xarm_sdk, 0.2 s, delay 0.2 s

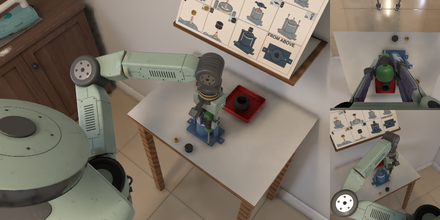R 616 -47 175, 1 1 -100, -1 100 1, 31. Base. Camera 140 -396 1064, 38 45 -81, 66 -74 -10
arm.set_servo_cartesian([616.3, -47.4, 174.9, 179.6, 0.4, -179.6])
arm.set_gripper_position(217)
base.move(0.0, 0.0, 0.0)

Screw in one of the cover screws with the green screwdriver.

arm.set_servo_cartesian([614.4, -48.2, 218.2, 179.6, 0.4, -139.4])
arm.set_gripper_position(0)
base.move(0.0, 0.2, 0.0)
